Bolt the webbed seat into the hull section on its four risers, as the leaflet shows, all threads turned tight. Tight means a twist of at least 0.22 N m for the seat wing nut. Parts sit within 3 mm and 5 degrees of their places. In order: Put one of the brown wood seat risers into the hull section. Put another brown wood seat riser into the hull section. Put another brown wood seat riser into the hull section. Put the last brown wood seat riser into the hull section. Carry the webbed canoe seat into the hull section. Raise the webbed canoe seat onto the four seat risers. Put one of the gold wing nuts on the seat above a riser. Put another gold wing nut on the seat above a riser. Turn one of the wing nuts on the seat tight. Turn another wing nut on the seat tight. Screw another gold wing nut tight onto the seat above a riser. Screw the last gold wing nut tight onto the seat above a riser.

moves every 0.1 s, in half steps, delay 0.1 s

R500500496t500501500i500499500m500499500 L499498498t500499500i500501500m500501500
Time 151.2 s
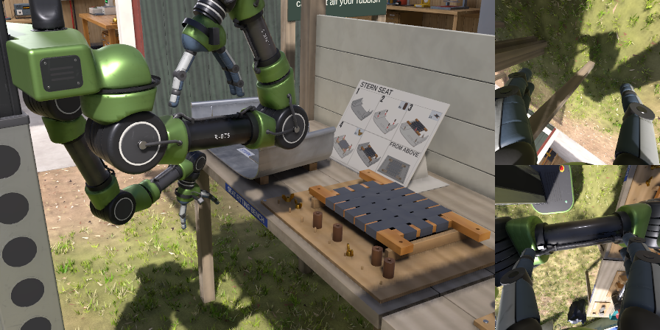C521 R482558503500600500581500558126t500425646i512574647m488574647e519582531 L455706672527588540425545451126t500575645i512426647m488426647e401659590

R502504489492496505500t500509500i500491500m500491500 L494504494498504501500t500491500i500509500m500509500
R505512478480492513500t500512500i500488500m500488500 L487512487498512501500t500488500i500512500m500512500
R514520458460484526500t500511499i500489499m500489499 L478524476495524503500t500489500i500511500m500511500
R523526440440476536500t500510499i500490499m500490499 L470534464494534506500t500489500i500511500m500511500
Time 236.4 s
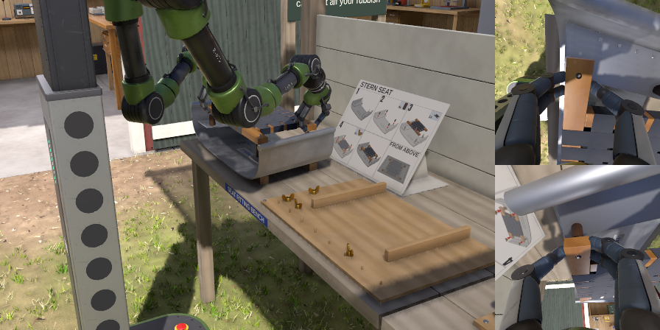C521 R553621661485594531410500457029t500477644i512523646m488523646e495581566 L468621722493598516590500543030t500524644i512477646m488477646e420597633

R498510497 L498510497
R498512497 L498510497
R498508497 L498508497
hold
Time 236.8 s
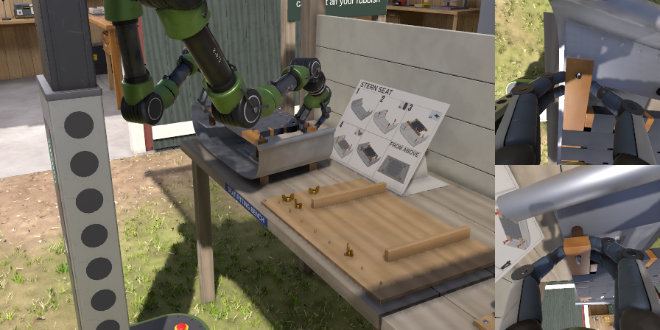C521 R553624660485594531410500457029t500477644i512523646m488523646e495581566 L468623722493598516590500543030t500524644i512477646m488477646e420597632

hold
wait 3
R499502498t500521493i500481493m500480493 L499498498t500480493i500519493m500518493
Rt500507498i500493498m500493498 Lt500493498i500507498m500506498
Rt500499500i500501500m500501500 Lt500501500i500499500m500499500
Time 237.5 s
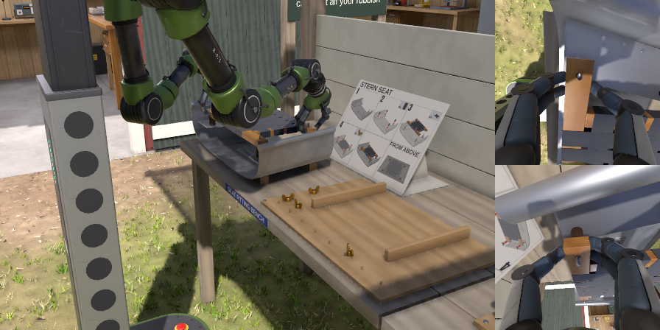C521 R553624660485594531410500457030t500476645i512523646m488523646e495581566 L468624722492598516590500543030t500524645i512477646m488477646e420597631

Rt500498500i500502500m500502500 Lt500502500i500498500m500498500
Rt500497500i500503500m500503500 Lt500502500i500497500m500497500
Rt500497500i500504500m500504500 Lt500503500i500496500m500496500
Rt500492500i500508500m500508500 Lt500507500i500492500m500493500
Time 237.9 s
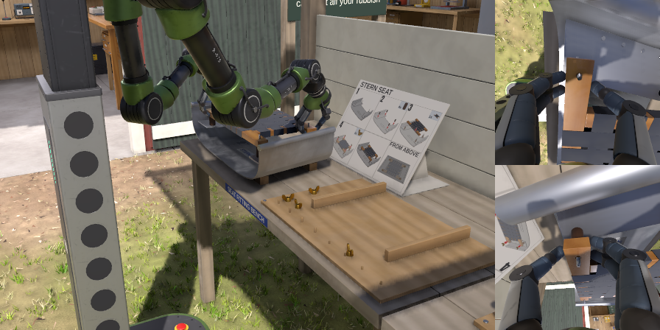C521 R553625660485594531410500457036t500473645i512526646m488526647e495581566 L468624722493598516590500543036t500527645i512474647m488474646e420597632

Rt500494500i500506500m500506500
hold
Lt500502501
R500496496t500499501 L501496497m500499501
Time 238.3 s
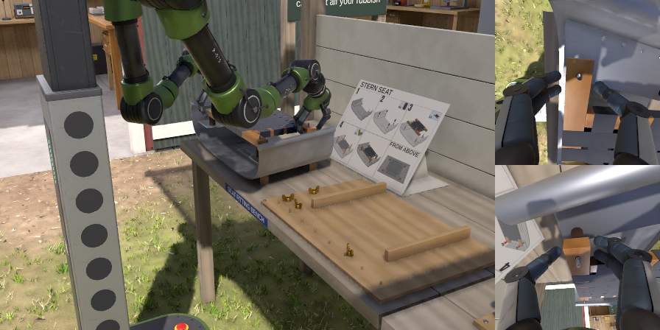C521 R553625660485594531410500457049t500467645i512532646m488532647e494581566 L468624722493598516590500543049t500534645i512467647m488468646e420597631

R500486496 L501486497
R500472496 L501472497
R499452498 L499452498
R499436498 L499438498
R499428498 L499428498
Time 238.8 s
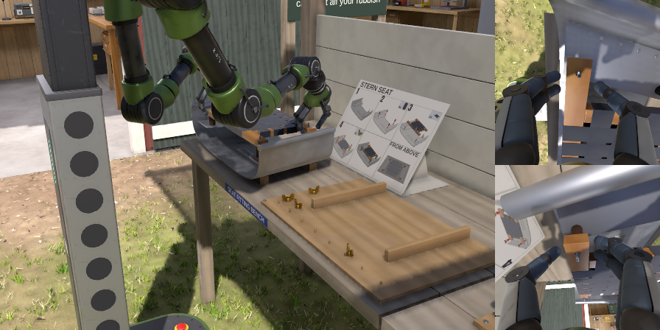C521 R553621660485594531409500458050t500466646i512532646m488533647e495581566 L468621722493598516590500543050t500534646i512467647m488467647e420597633

R499426498 L498426497
R499434498 L498434497
R499448498 L499448498
R499468498 L499468498
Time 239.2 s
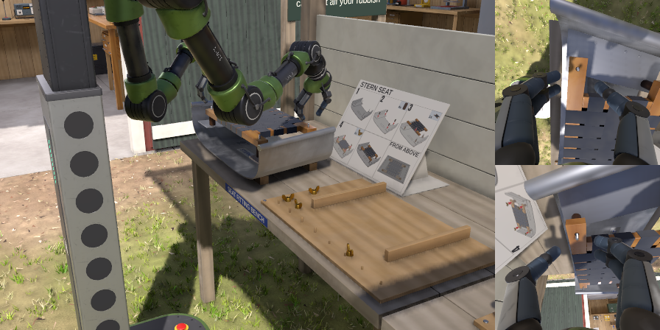C521 R553610660485594531409500458050t500466646i512532646m488533647e496579568 L468609722493598516590500543050t500534646i512467647m488467647e423596637

hold
hold
hold
R500498496
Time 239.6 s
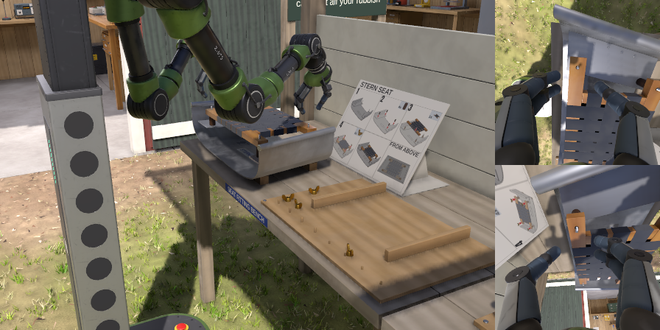C521 R553606661485594531410500457050t500466646i512532646m488533647e496578568 L468606722493598516590500543050t500534646i512467647m488467647e424595639

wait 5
L500500496
hold
hold
L499498498
hold
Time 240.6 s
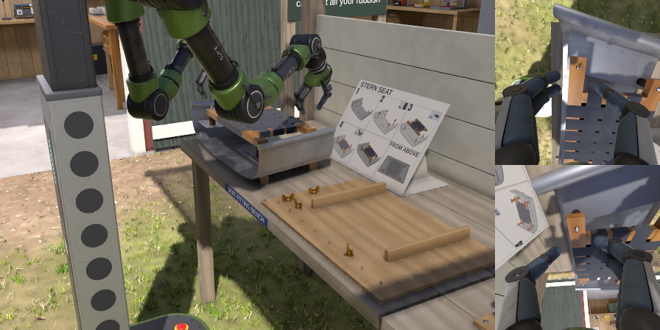C521 R553606660485594531410500457050t500466646i512532646m488533647e496578568 L468606722493598516590500543050t500534646i512467647m488467647e423595639

hold
R494498475499504498500t500509500i500492500m500491500 L512496478500506500500t500491500i500508500m500509500
R489498450496508498500t500512500i500488500m500488500 L526494455500512500500t500488500i500512500m500512500
R482498412493514497500t500503499i500498500m500498500 L547492425497522499500t500494500i500504500m500504500
R479496385490520495500t500513496i500490498m500490498 L562488401497530499500t500491497i500507498m500507498
R476498366488524496500t500502500i500499500m500499500 L572488385494534499500t500496500i500503500m500504500
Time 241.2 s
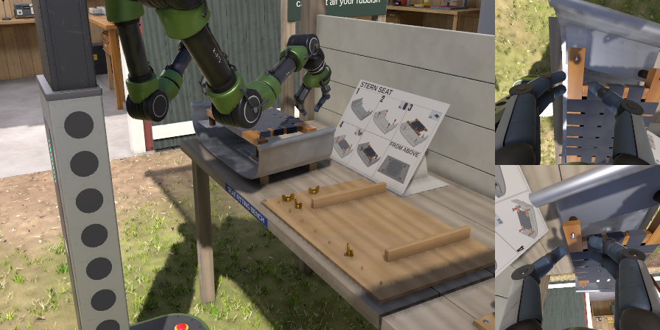C521 R552606654487595530408500461033t500474646i512525647m488524647e494582564 L472605716493599516593500538032t500525646i512475647m488476647e423596636

R475498360485524495500t500512497i500491498m500490498 L576488381494536499500t500492498i500506499m500507498
R473502358485524498500t500499502i500499501m500499501 L577488379494538499500t500485495i500512497m500513496
R473504361485524498500t500506499i500495499m500494499 L577488379494538499500t500498500i500501500m500502500
R473510361485526498500t500496502i500502501m500502501 L577488379494538499500t500506503m500496502
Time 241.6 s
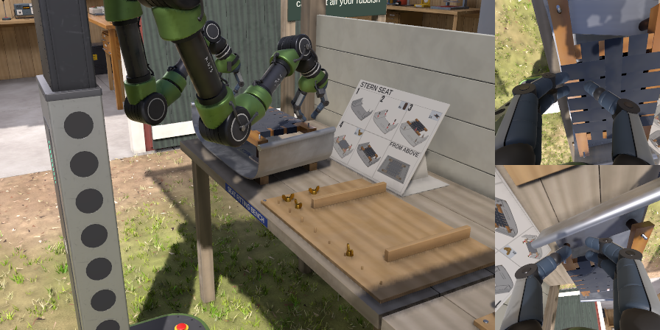C521 R548606632494597524404500474019t500483644i512519645m488518646e486589552 L485604697497599514598501518016t500515643i512482645m488484645e423596631

R473516361485526498500 L577488379496538500500t500509503i500495502
R473524361485526498500i500502501 L577488379496538500500
R474530362485524498500 L577488379494538502500
R475536364483524499500 L577490379494536502500
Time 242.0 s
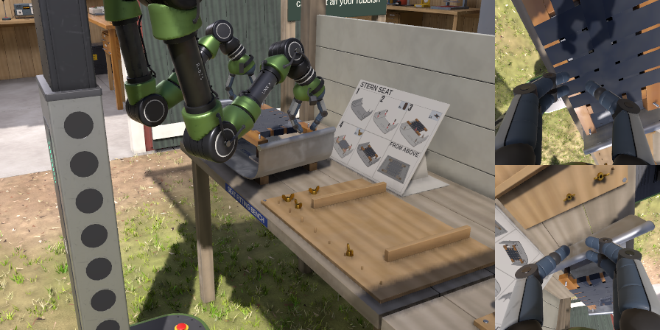C521 R544608609498599517401500488023t500479646i512520646m488520647e478595540 L498602678499599513600501496023t500521645i512480646m488480647e425597629

R474540367484524501500 L577492379494536502500
R475542371484524501500 L578494381494536502500
R476540377486524500500 L578494381494538502500
R479536392487520501500 L578496381494538502500
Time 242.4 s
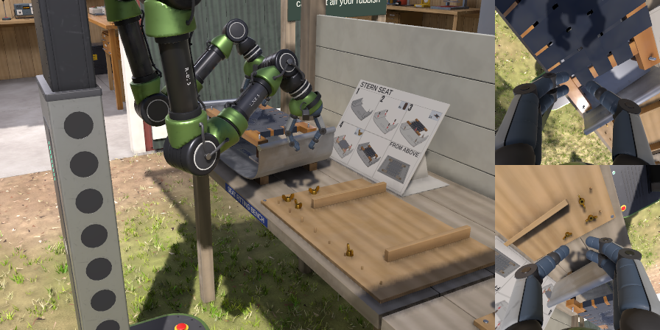C521 R540615586500600509400500502024t500479646i512520647m488520647e468597527 L512601658500599510597502475024t500521645i512480646m488480647e431596629

R481530408488518500500 L577500379496538500500
R485524429491514501500 L576506381496538500500
R488518448493510500500 L577516382494536502500
R494510468496506500500 L574530386494536502500
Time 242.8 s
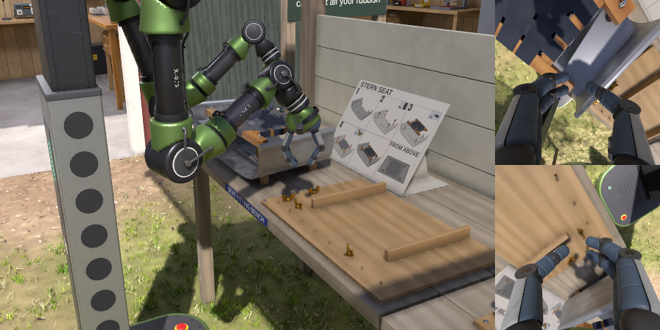C521 R537620570500600502401500513024t500479646i512520647m488520647e459597519 L525601638501600508589503455024t500521645i512480646m488480647e440594627

L572544390495536503500
L568562395497538502500
L564576403497538502500
L558588409497538502500
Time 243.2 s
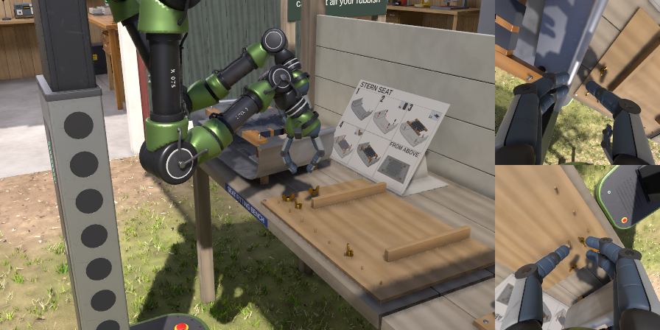C521 R537622566500600500401500516024t500479646i512520647m488520647e457597517 L538607619500600505578504437024t500521645i512480646m488480647e448591624

L553596416497536502500
L545604429497534502500
L537608443496530500500
L522604464497520499500
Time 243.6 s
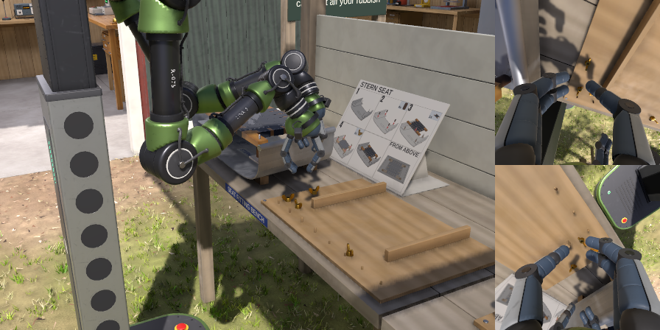C521 R537622566500600500401500516024t500479646i512520647m488520647e457597517 L547623605498600504563504422024t500521645i512480646m488480647e454589620

L511594484
L502576496
L498558501
L497534502
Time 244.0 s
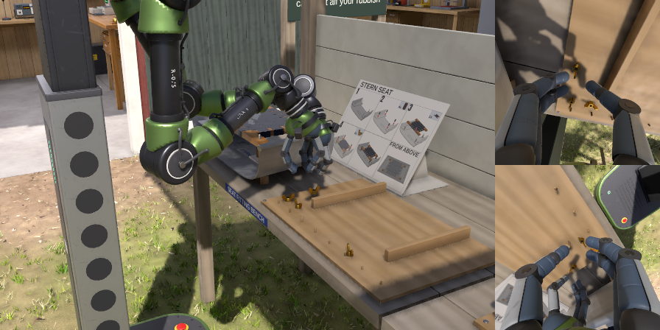C521 R537622566500600500401500516024t500479646i512520647m488520647e457597517 L551639600498600503555504417024t500521645i512480646m488480647e456588619

hold
hold
hold
hold
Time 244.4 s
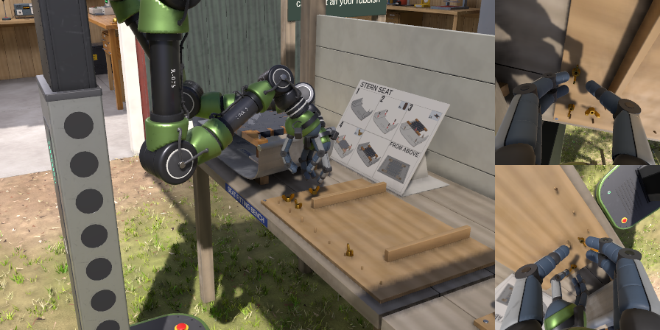C521 R537622566500600500401500516024t500479646i512520647m488520647e457597517 L551644600499600503555503417024t500521645i512480646m488480647e455588619

hold
hold
R496498500 L498498501
R497498502 L497498502
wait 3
L498514501498500501500
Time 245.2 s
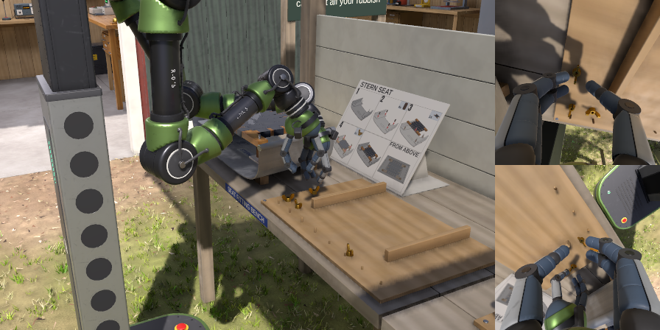C521 R537622566500600500401500516024t500479646i512520647m488520647e457597517 L550643600499600503555503417024t500521645i512480646m488480647e455588619

L499528503
L498540504
L498546504
L497542502
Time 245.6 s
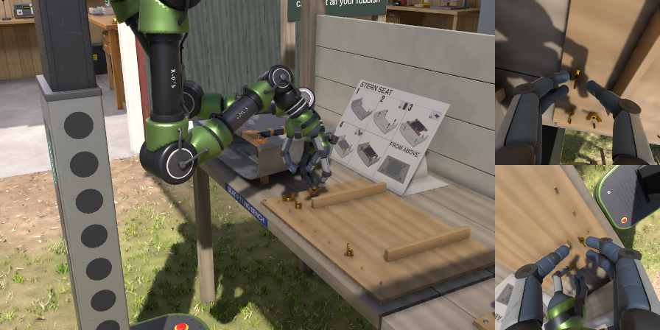C521 R537622566500600500401500516024t500479646i512520647m488520647e457597517 L551648601498600502555503417024t500521645i512480646m488480647e455588620

L498532501
L498518501
L497508499
hold
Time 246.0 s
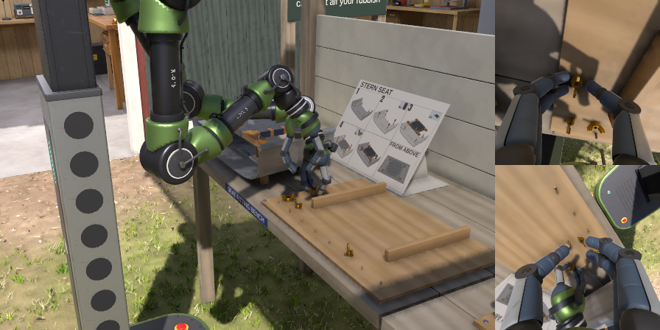C521 R537622566500600500401500516024t500479646i512520647m488520647e457597517 L550653601498600502555503417024t500521645i512480646m488480647e456588620

hold
Lt500496500i500504500m500505500
L498500501501502502500
Li500505500m500505500
Lt500496500i500505500m500505500
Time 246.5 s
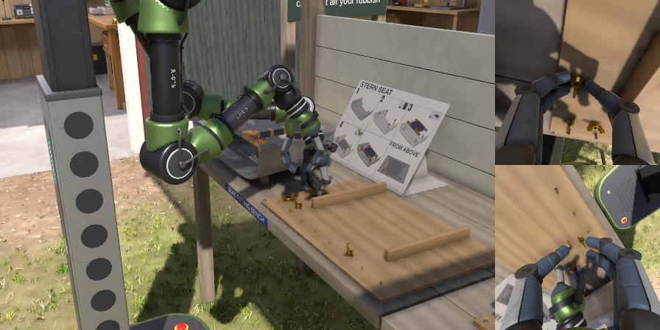C521 R537622566500600500401500516024t500479646i512520647m488520647e457597517 L550653601498600502555503417019t500519645i512482646m488483647e456588620

L498500501500500500500i500505500m500505500
Lt500496501i500505500m500505500
Lt500496501i500505500m500506500
Lt500496500i500505500m500506500
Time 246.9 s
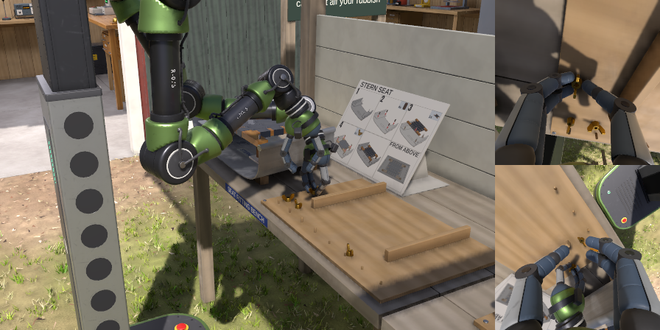C521 R537622566500600500401500516024t500479646i512520647m488520647e457597517 L551653601498600503555503416010t500515645i512488646m488488647e456588620

Lt500500499i500505500m500501500
Lt500496498i500502499m500503498
Lt500490496i500504497m500507496
Lt500486494i500507496m500510495
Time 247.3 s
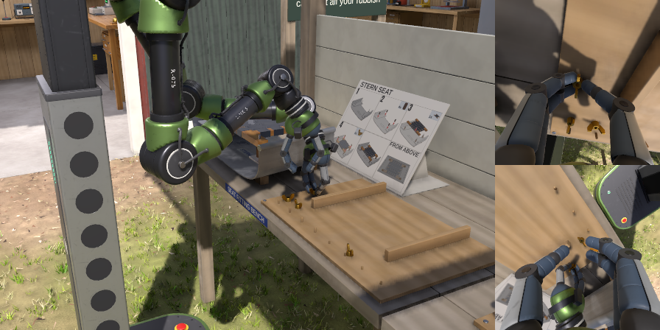C521 R537622566500600500401500516024t500479646i512520647m488520647e457597518 L551653601498600503555503416007t500515645i512491647m488490647e456588620

Lt500486494i500509496m500510496
L497500499t500487495
Lt500488495
hold
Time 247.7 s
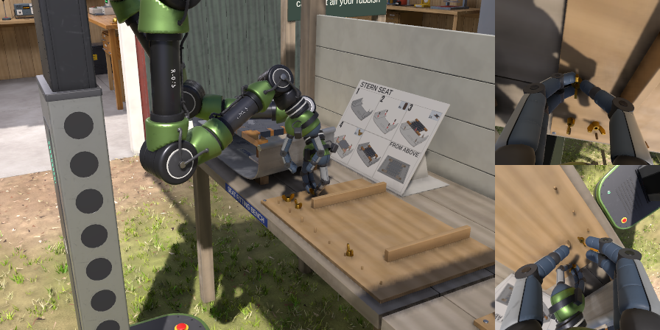C521 R537622566500600500401500516024t500479646i512520647m488520647e457597518 L551653601498600503555503417004t500512645i512490646m488491647e456588620

Lm500511495
hold
L497498502
L494488502500498500500
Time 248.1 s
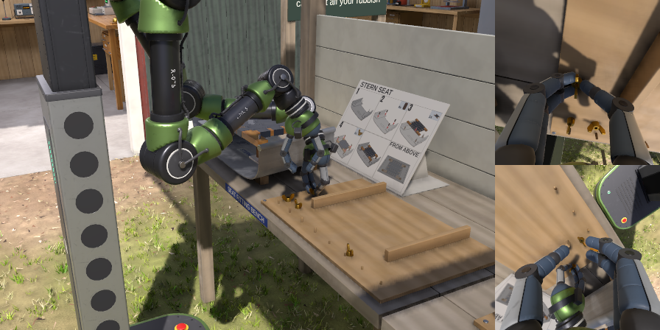C521 R537622566500600500401500516024t500479646i512520647m488520647e457597517 L550653601498600503555504416004t500512645i512490646m488491646e456588620

L489474505
L483454506499496498500
R497500502500498500500 L476438511499494498500
R496506519500486500500 L470418512499492498500
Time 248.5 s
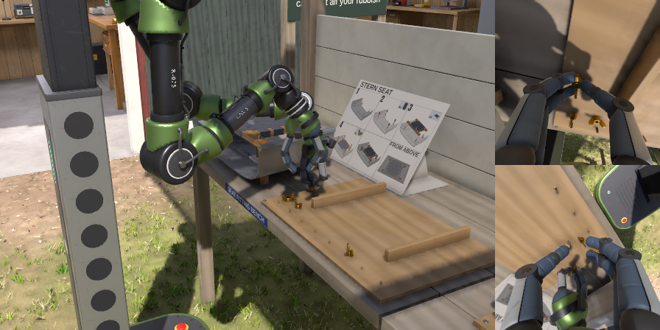C521 R537622566500600500401500516024t500479646i512520647m488520647e457597517 L549649602498600502556503417004t500512645i512490646m488491646e454589620

R496518538501470502500 L464402514500490500500
R498550549499450503500 L459388517500488500500
R497582547499436503500 L455382519500488500500
R498594537499434503500 L452378518498488501500
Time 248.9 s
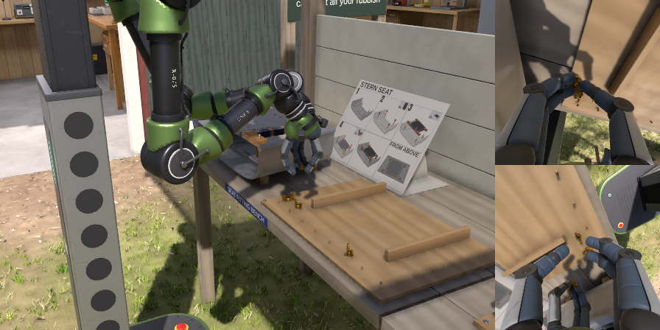C521 R537627572499600500400499497024t500479646i512520647m488520647e458597518 L543633604499600502561502421004t500512645i512490646m488491646e448591621

R497590528499440503500 L450378518497488499500
R498572520501452502500 L445382521497488499500
R497554514501464502500 L436390526500488500500
R498532508503478501500 L423410532500488500500
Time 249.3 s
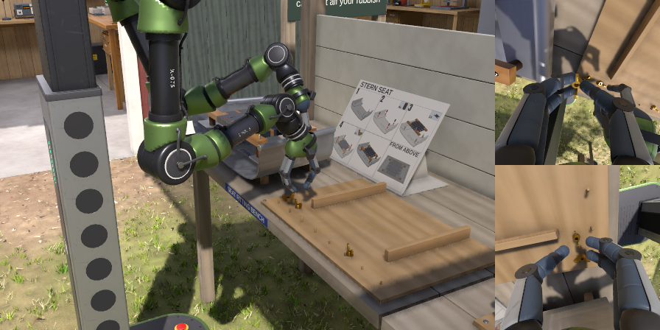C521 R537641577497600498407497464024t500479646i512520647m488520647e456597517 L535613607500600500566500425004t500512645i512490646m488491646e445592621

L413432534500488500500
L411460535498490501500
L419482533498492501500
L433494526498494501500
